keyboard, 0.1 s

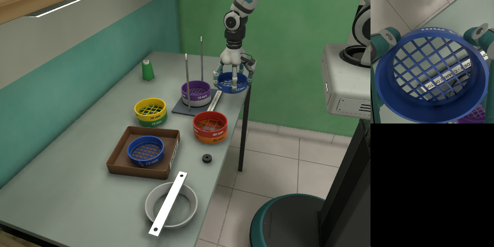R 165 553 992, 0 100 1, -94 -1 34, 123, tips 0 -70 148, 66 -22 147, 41 56 147, -41 56 147, -66 -22 147. Camera 671, -4 61 79, 100 6 0

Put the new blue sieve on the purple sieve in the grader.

> a8 s5 x15
